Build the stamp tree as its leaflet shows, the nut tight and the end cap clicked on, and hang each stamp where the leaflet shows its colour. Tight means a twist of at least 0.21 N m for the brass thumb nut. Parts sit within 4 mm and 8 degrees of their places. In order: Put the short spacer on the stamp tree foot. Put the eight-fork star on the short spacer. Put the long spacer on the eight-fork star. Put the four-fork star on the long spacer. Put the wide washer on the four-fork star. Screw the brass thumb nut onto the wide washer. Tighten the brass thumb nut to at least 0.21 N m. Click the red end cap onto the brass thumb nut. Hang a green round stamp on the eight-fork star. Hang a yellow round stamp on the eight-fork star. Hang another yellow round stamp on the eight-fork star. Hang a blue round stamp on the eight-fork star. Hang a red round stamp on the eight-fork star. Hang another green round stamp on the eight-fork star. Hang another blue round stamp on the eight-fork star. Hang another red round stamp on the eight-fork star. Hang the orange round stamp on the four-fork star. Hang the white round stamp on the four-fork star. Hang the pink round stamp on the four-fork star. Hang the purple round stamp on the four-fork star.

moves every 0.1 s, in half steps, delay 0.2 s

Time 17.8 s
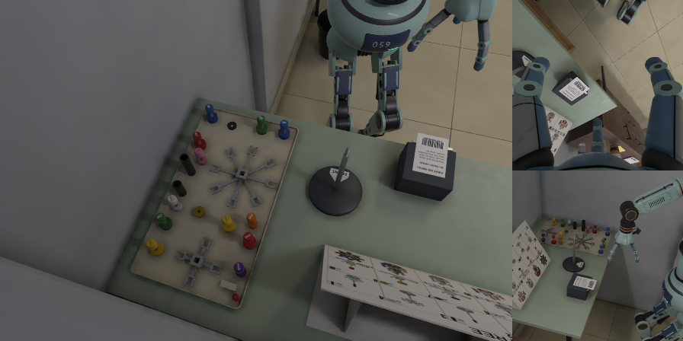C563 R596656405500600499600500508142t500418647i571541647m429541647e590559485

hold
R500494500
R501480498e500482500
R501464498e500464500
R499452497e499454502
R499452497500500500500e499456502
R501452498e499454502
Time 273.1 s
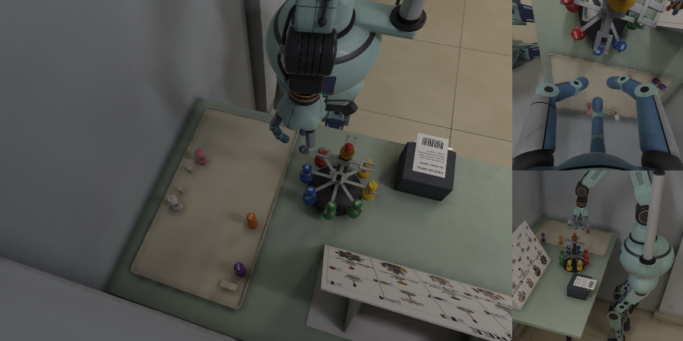C563 R508671352496600498442496419033t500476647i522512646m479512647e523542412

R439560434
R441560435500504500500
R442562433501506498500
R446562435
R449558441499504497500
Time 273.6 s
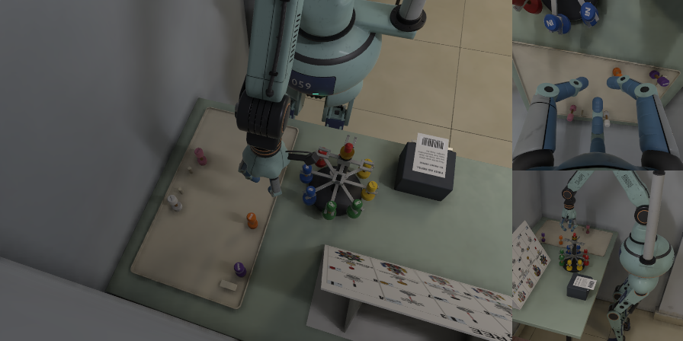C563 R491687335499600500438499422033t500476647i522512646m479512647e512556390

R467548462
R482538483
R496520495499500502500
hold
R500502500
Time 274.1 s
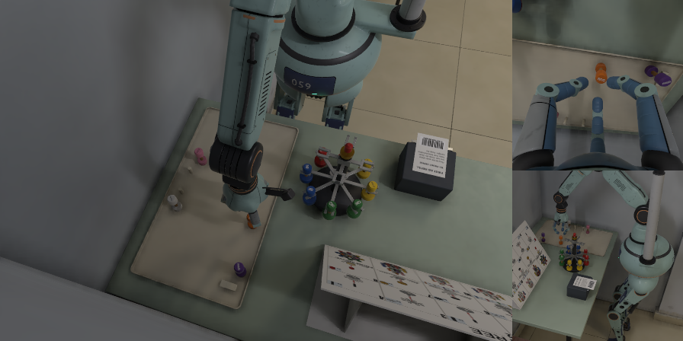C563 R482699325501600500436501423033t500476647i522512646m479512647e503570377

hold
hold
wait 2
R500510493
R501522487
R502530489499500502500
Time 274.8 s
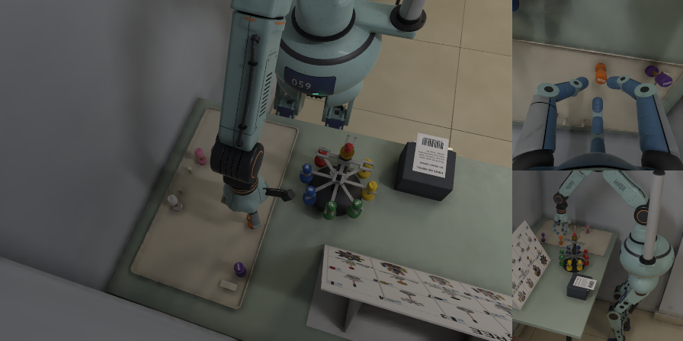C563 R482700324500600500436500423033t500476647i522512646m479512647e503571377

R500532496
R500528500
R499518502
R499510502
hold
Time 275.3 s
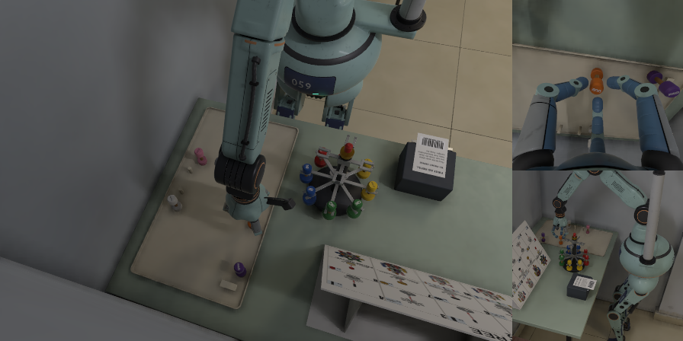C563 R482707322499600500436499423033t500476647i522512646m479512647e503576373

hold
Rt500505500i496498500m504498500
hold
Rt500505500i496498500m504498500
Rt500505500i496498500m504497500
Rt500505500i496498500m504497500
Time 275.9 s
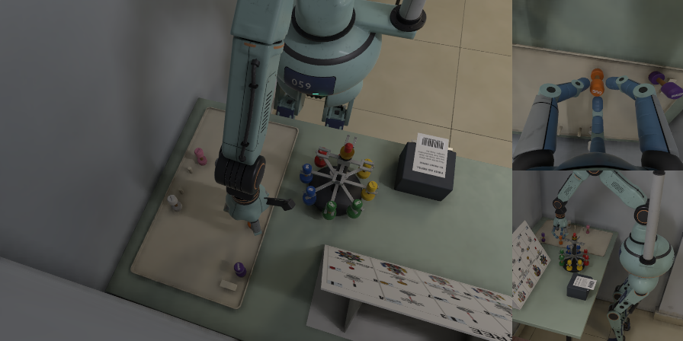C563 R481708323499600500436499423027t500479647i519511646m481511647e502577373

Rt500505500i496498500m504497500
Rt500502499i498499499m502499499
Rt500505497i494496496m507496496
Rt500508495i489494494m512494493
Rt500510495i488493493m513493493
